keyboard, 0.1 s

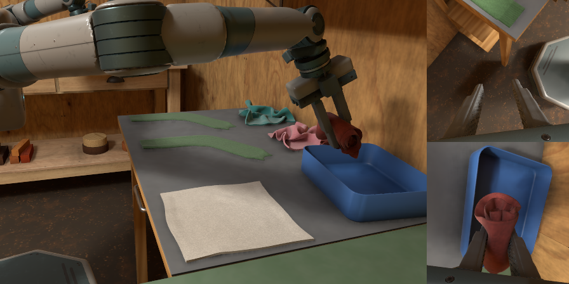R 287 264 750, 47 88 10, 86 -48 18, 29. L -448 232 1441, 31 94 -15, -42 0 -91, 48. Base. Camera 1203, 1 35 94, 100 -3 0

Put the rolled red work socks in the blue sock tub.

R> d13 f4 s4 l1 x1
